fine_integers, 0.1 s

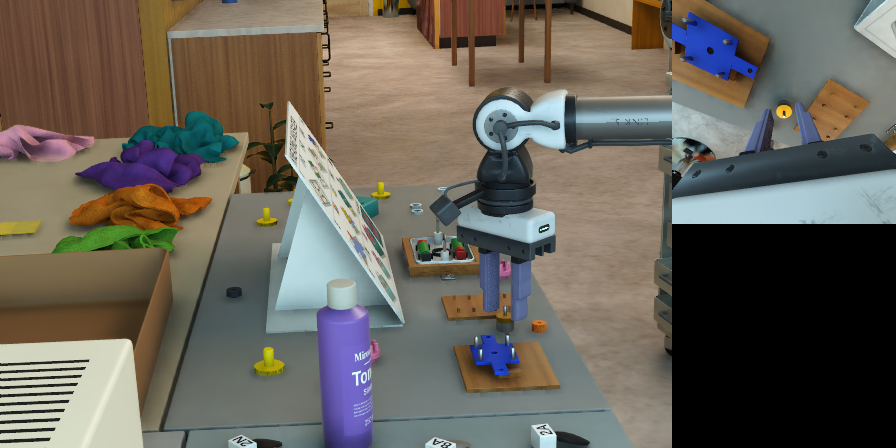R 622 197 31, 0 0 -100, 45 -89 0, 32. Base. Camera 1100 1297 497, -23 -93 -29, -97 26 -4
62239,19713,3066,30566,7224,-45,3183,0,0,0

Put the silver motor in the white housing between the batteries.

62224,19700,2163,30627,7239,19,1483,-4,5,0
